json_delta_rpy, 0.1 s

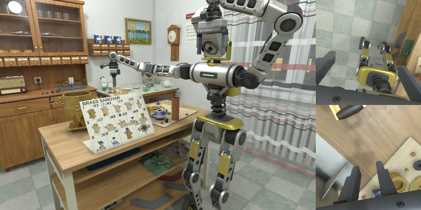R 399 -610 300, 0 0 -100, -48 -88 0, 28. L 306 148 528, 0 0 -100, 0 -100 0, 110. Base. Camera 999 657 524, -60 -75 -27, -78 62 -1

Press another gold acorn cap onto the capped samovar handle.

{"base": {"forward": -11.3, "left": 0.0, "turn_left": 0.0}}
